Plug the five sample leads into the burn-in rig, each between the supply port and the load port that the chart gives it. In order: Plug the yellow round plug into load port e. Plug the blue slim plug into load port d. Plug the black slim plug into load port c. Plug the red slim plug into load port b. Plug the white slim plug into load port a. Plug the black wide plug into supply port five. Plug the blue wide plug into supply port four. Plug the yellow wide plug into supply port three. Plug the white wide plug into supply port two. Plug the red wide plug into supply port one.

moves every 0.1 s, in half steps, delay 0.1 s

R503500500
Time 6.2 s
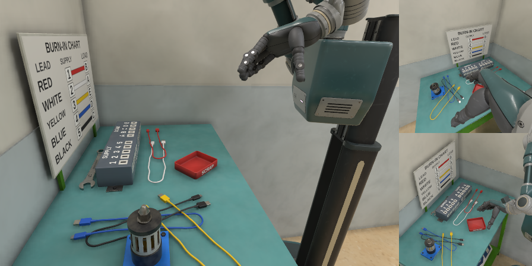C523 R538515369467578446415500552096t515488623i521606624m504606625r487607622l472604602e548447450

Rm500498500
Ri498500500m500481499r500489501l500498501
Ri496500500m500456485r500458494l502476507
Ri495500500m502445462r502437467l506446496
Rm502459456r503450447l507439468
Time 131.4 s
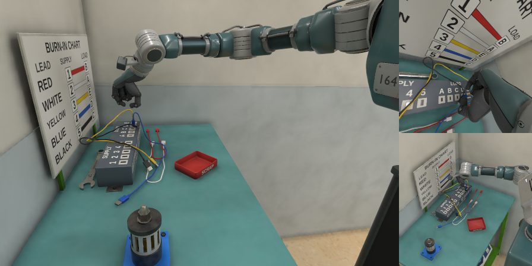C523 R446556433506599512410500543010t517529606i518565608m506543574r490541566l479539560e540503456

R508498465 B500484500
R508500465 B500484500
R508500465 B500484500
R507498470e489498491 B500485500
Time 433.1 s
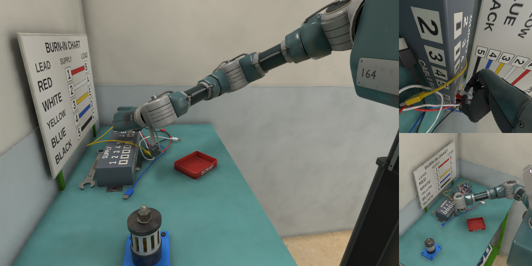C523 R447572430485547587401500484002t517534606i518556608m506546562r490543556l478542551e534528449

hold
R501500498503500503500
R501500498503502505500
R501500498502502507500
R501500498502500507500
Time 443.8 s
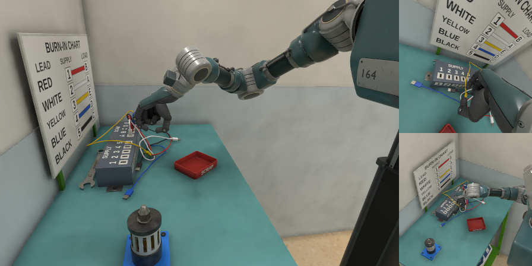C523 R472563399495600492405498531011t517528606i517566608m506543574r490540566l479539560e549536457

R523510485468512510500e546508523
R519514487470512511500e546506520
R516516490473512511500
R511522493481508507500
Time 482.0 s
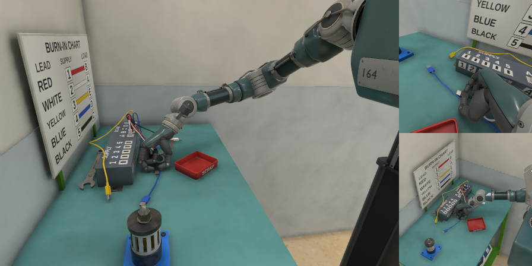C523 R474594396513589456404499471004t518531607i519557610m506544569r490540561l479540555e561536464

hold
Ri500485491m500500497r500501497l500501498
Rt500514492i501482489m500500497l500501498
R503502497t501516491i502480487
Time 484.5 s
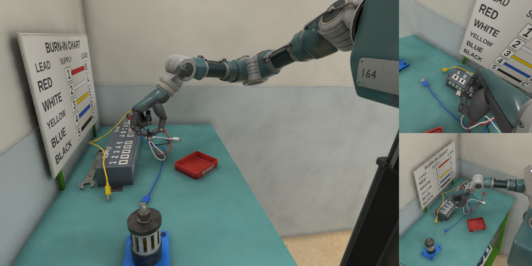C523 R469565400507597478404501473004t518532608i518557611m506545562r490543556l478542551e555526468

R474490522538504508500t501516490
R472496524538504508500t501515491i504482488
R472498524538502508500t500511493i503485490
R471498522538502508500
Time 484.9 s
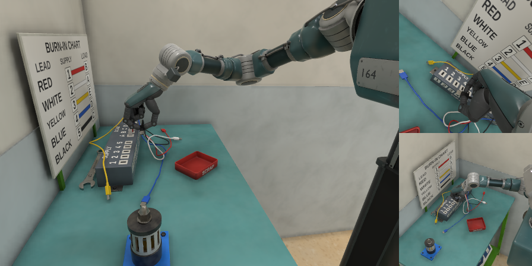C523 R462563406501600504403502476004t518532608i518557611m506545562r490543556l478542551e548525464

R472500524538504508500t500509494i502487492
R474500522539504506500
R475502521539502506500
R475508521539502506500t501508495
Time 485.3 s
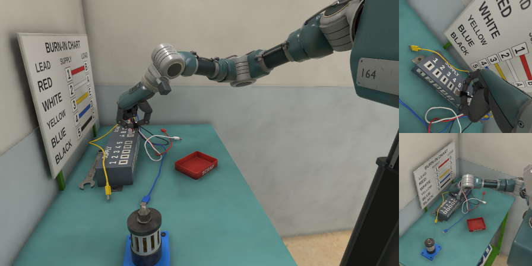C523 R455563413495594535402503479003t517532608i524556611m506545562r490543556l478542551e541526458

R477516518536502507500
R483524514532502506500
R491530508527502505500t503508495i497487491
R497532503519502503500
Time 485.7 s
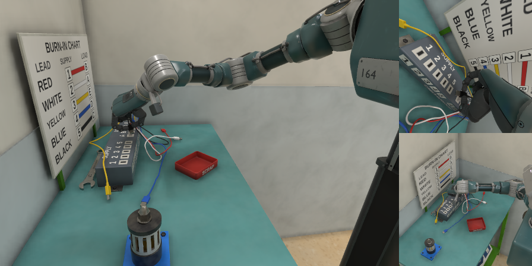C523 R450567417493584553402503481003t517532608i524556611m506545562r490543556l478542551e538527454

R500528500509500502500
Ri503487492
hold
hold
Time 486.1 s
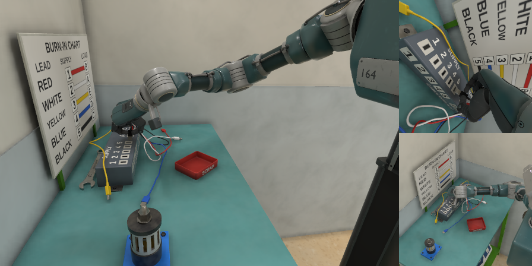C523 R450571417492581559402503481004t520532608i518556611m506545562r490543556l478542551e537529452

R503494497
R503490497
R501484498
R504482498
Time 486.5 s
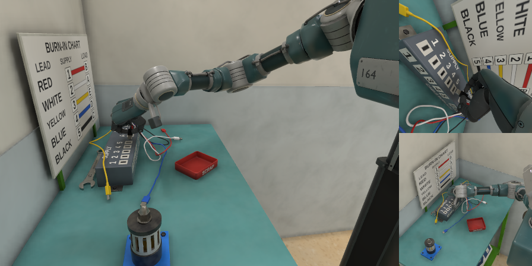C523 R450570417492581558402503481004t520532608i518556611m506545562r490543556l478542551e537529452

R511482496493494499500
R520484491484486497500
R534488484475482495500
R546490476471480494500t499509494i503486491
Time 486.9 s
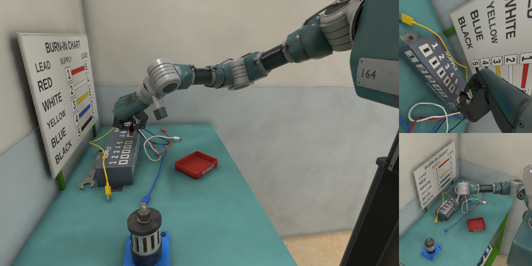C523 R453567415489586549404503473004t520532608i518556611m506545562r490543556l478542551e541527457

R554492472472478493500e538476548
R558494471472476493500t499511494i504485490
R563498469472476490500t499513493i504483489
R563498469472478487500t499514491i504482487
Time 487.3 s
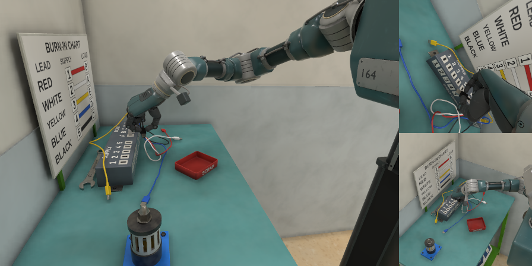C523 R465567409488595529410502457004t520532608i518556611m506545562r490543556l478542551e549522466

R561498468472478487500t499516490i504480486
R561498468475478487500t500518489i505479484
R563500469475476487500
R561500468474476484500
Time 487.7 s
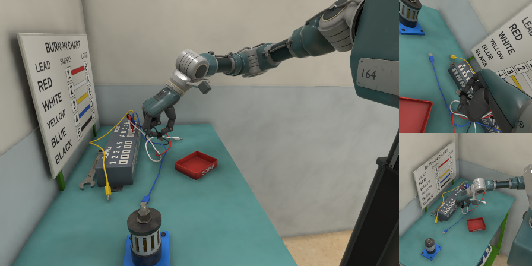C523 R477567403494599512417502444004t520532608i519556611m506545562r490543556l478542551e554519471

R560504469476478482500t499518489
R557514469477478481500
R552530473477478481500
R545544478479478482500t499516490i504481486
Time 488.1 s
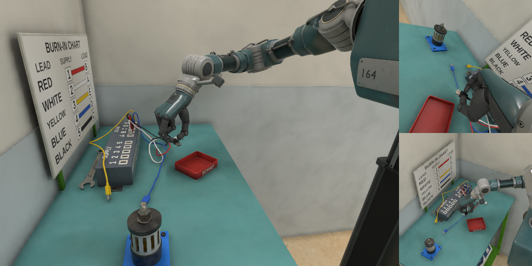C523 R489569396507600495428501431004t520532608i518556611m506545562r490543556l478542551e559515475

R531554484484482484500t499514491i504482487
R519558490489486488500t498509494i503486491
R508550494t498508495i503487492
R505536497497498497500
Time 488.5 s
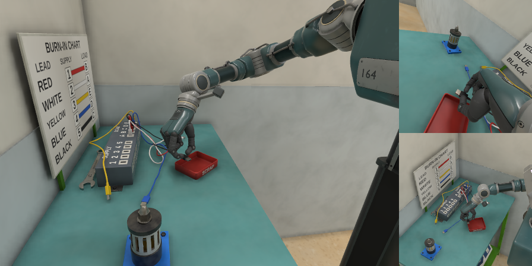C523 R495580393518597485437500423004t520532608i518556611m506545562r490543556l478542551e560519474

R504518498
hold
hold
hold
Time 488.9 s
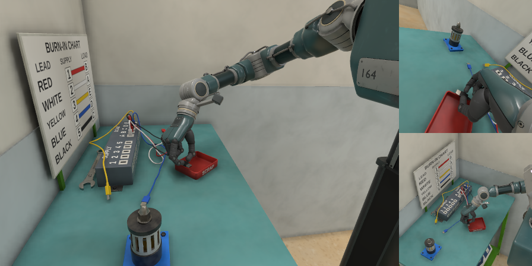C523 R496584393519597485437500423004t519531608i518556611m506545562r490543556l478542551e560521473

hold
R501502498
R501506498
R503510500
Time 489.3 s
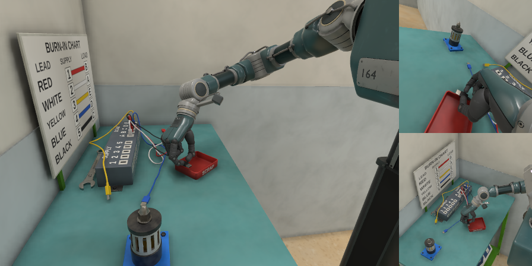C523 R496585393519597485437500423004t519531608i518556611m506545562r490543556l478542551e560521473

R504508498
R504508498
R503506497
R501504498
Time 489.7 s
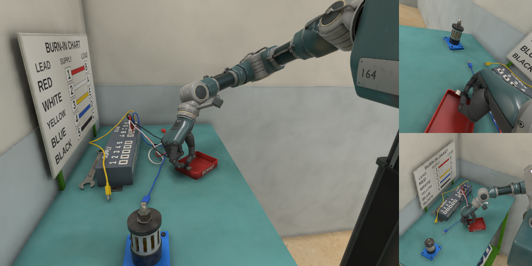C523 R496586393519597485437500423004t519531608i518556611m506545562r490543556l478542551e560522473

R501504498t498510493i503485490
Rt498512492i503484489
Rt499514491i504483488
Rt499516490i503481487
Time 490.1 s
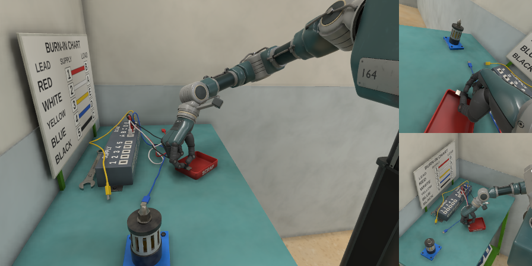C523 R496586393519597485437500423004t519531608i519556610m506545562r490543556l478542551e560522473

Rt499517490i503480486
Rt500518489i505479485
hold
Rt499516490i504481487
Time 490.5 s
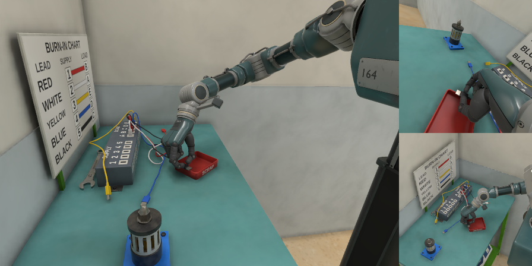C523 R496586393519597485437500423004t519531608i518556610m506545562r490543556l478542551e560522473

R503506500500500497500t499513492i504483489
R503506500495500493500t498510493i503485491
R503508500493500489500t498509494i503487492
R503510500490500487500t498507495i503488493
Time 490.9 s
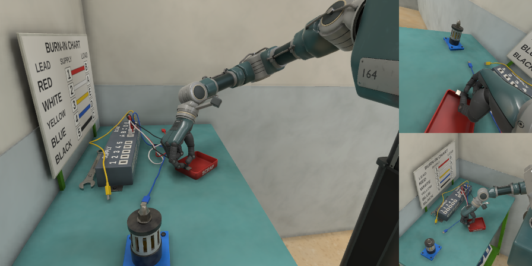C523 R496586393522596482437500423004t519531608i518556610m506545562r490543556l478542551e560523472

R501510498489500485500i502489494
R503510500487500484500t498506496i501490494
R504510498489500485500t499505497i498491495m500500501
R503512500490500487500
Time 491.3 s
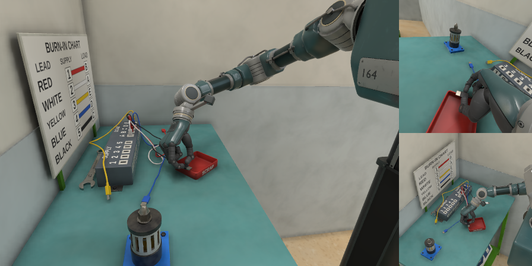C523 R496587392532591474437500423004t517532608i520557610m506545562r490543556l478542551e559525470

R503510500492500491500t500504497r500499501l500499501
Rm500500501
Rm500500502r500499502l501499501
hold
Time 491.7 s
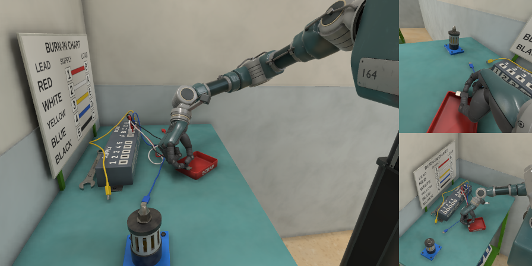C523 R496587392536588470436500423004t518532608i520556610m506545564r490542557l478541552e559527470

Rl501500501
Ri499491496
Rm500499501
R504510498500498497500t501503498i500492496m500499502r500500501l500500501
R504510498498496496500t501502498r500499502l500499502
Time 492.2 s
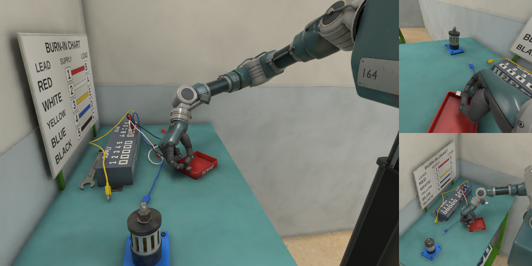C523 R496587392536588470437500423004t518532608i518557611m506544565r490542558l479541553e559527470

R504510498498496496500t500502498m500500502
R506508499498498496500i501492497m500500502r500499502
R506508499i501493497m500500502r500500502l501500501
Rm500500502l501500502
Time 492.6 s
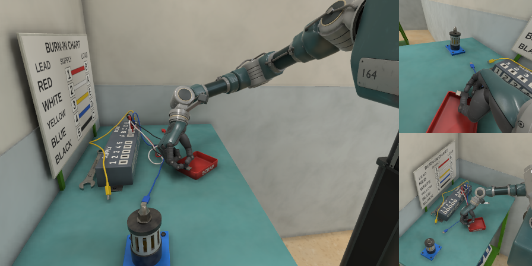C523 R496587392539587469438500421004t518531608i518557610m506544568r490541561l478540555e558528469

Rm500500502
Rr500500501
hold
Rm500500501
R501498498500500500500
hold
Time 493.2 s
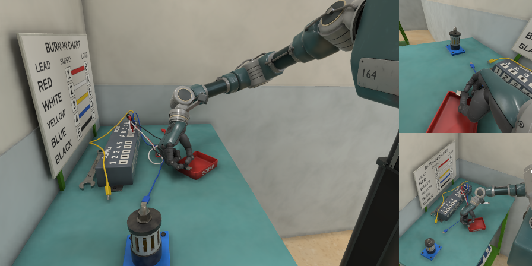C523 R496587392539587469438500421004t518531608i518557610m507543570r490541562l479540556e558528469

Rt499502498
hold
hold
hold
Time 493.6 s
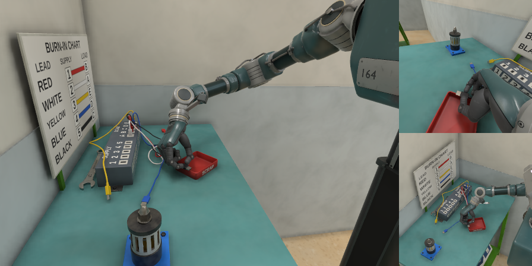C523 R496587392539587469438500421004t518531608i518556610m507543570r490541562l479540556e558528469

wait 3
Rt500501499i501497499
Rt500499500i500501500
R504502498
R506508499t500498500i499502500
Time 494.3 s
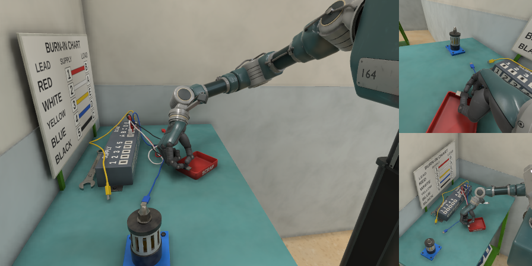C523 R496587392539587469438500421005t518530608i518557610m507543571r490541562l479540556e558528469

R506510499t500499500
hold
hold
hold
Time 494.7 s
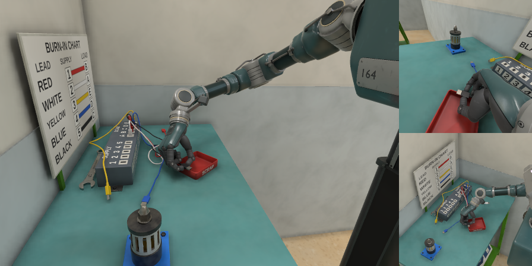C523 R496588392539587469438500421007t518529608i518559610m507544571r490541562l479540556e558528469

Rt499504499i501494498m500500504r500499504l500499503
Rt499506499i501492498
Rt500504498i501495497
Rt501511495i502489493m500500498r500500498l500500499
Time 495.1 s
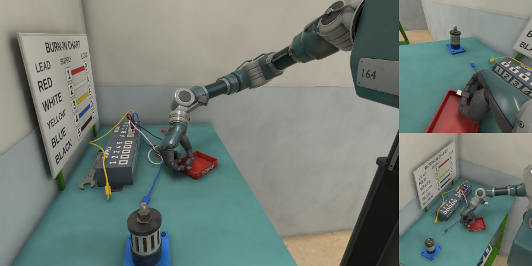C523 R496588392539587469438500421004t517530608i518556610m507543574r490540566l479539559e558528469

Rt502517491i504484489m500500497l501500497
Rt502518490i504482488m500500497r500500497
Rm500500497r500500497l501501497
Rm500500497r500500497
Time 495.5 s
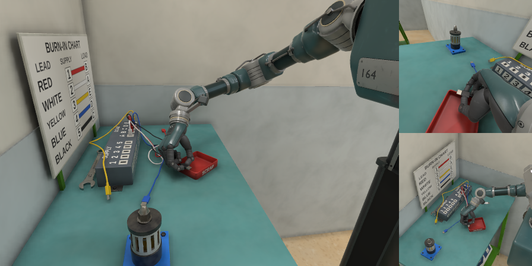C523 R496588392539587469438500421003t518532607i518557610m507543571r490540563l479539557e558528469

Rm500500497r500500497l500500498
Rm500500497r500500497l500500498
hold
Rm500500497r499501497l500501498
R501496498
R501494498m500500497l500501498
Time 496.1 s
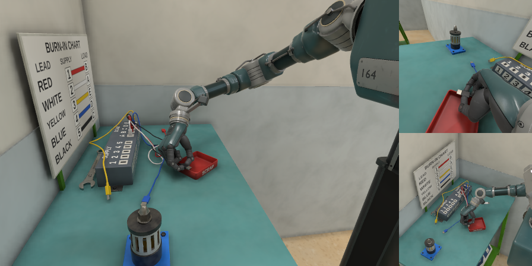C523 R496588392539587469438500421003t518532607i518557610m507544566r490541558l479540553e558528469

R501492498
R504490498m500501498r500501499l500501499
R504488498
R501484498
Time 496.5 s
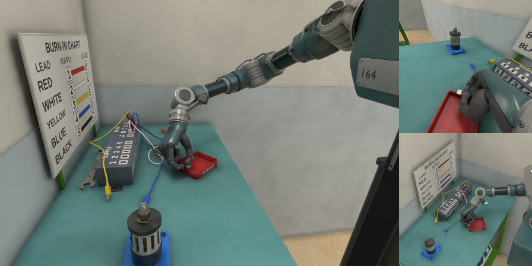C523 R496587392539587469438500421003t518532607i518557610m507544563r490541557l478541551e558527469

R501482498m500501500r500502499
R501478498
R503478497
R503484497
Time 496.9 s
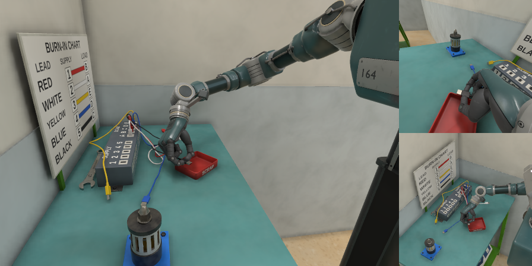C523 R496584393539587469438500421004t518532607i518557610m507545563r490543556l478542551e558526470

hold
hold
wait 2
R501496498
R501490498
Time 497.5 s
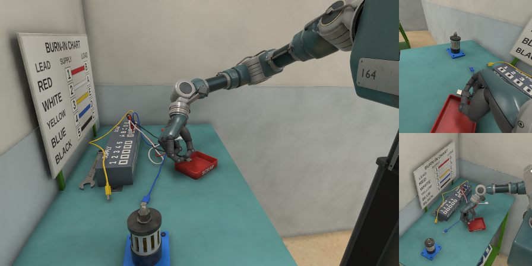C523 R496582392539587469438500421004t518532607i518557610m507545563r490543556l478542551e558525470

R501482498
R504476498
R500460500503504505500
R495446503508508509500
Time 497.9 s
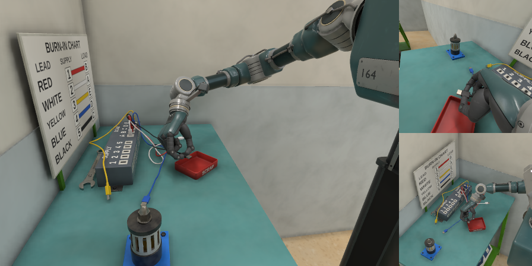C523 R496579393539587469438500421004t518532607i518557610m507545563r490543556l478542551e558524471

R482444509514514517500
R470452514518518523500
R462466520521520525500
R457476524522520524500
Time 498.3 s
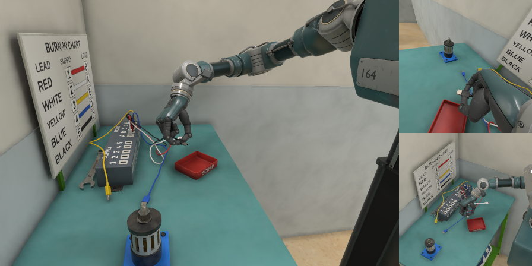C523 R492569395526593475431500428004t518532607i518557610m507545563r490543556l478542551e559517475

R454486524523520522500
R452492523526520522500
R451498524526522522500
R450500526525522521500
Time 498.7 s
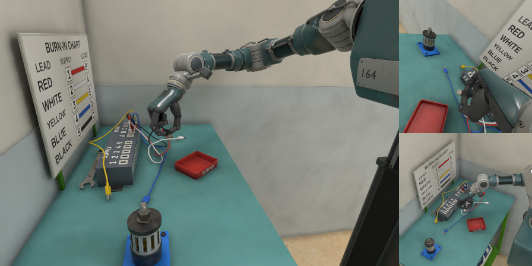C523 R481566401507599488421499438004t518532607i518557610m507545563r490543556l478542551e558514475

R451500527526520519500
R450498526529520519500
R450498526530522517500
R451500524528522516500
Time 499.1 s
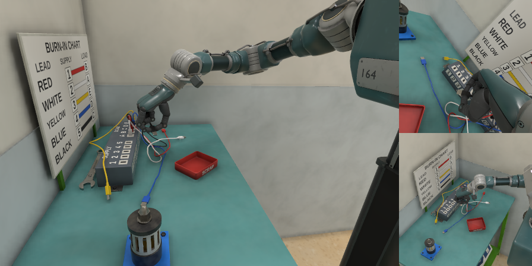C523 R468566408491599510412497452004t518532607i518557610m507545563r490543556l478542551e553519471

R454502524530522514500
R454502524531520513500
R455508522531520513500
R459512521531522513500
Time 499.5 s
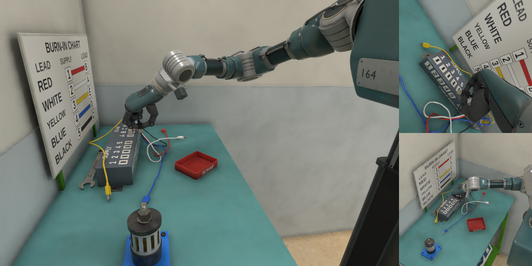C523 R458566414485594529407496464004t518532607i518557610m507545563r490543556l478542551e548523466

R469518516529520512500
R478520510525516508500
R491524505517512504500
R499524502512508502500
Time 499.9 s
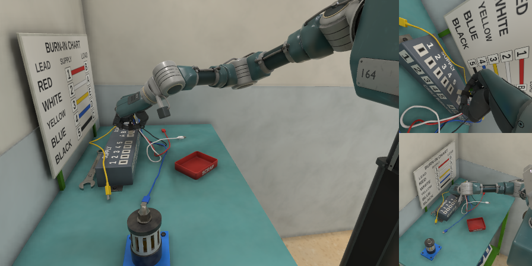C523 R450569418483585551403494477004t518532607i518557610m507545563r490543556l478542551e541529456

R503516500506502502500
hold
R503498500502500501500
hold
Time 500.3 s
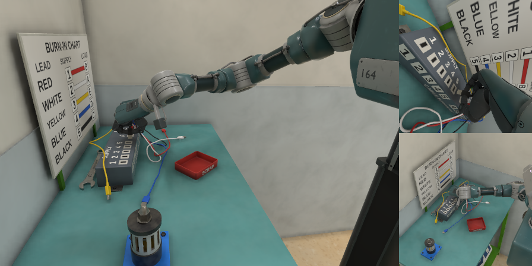C523 R450572419483582554402494479004t518532607i518557610m507545563r490543556l478542551e541530456

hold
R502506494498502496500
R502512491496504492500
R502510491495504493500
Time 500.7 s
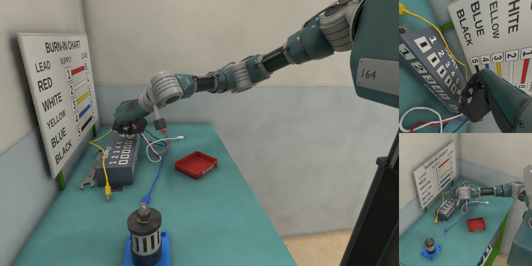C523 R450572419485583554402495480004t518532607i518557610m507545563r490543556l478542551e541530455

R502506494
hold
R503502497
R503502497
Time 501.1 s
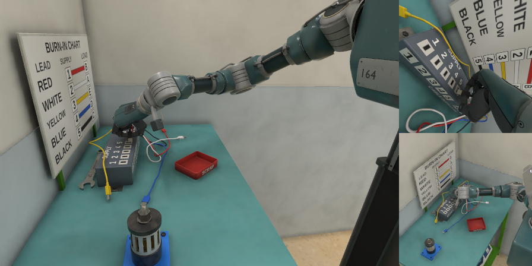C523 R450574418488584553402498482004t518532607i518557610m507545563r490543556l478542551e540531454

R503504497
hold
hold
R501498498
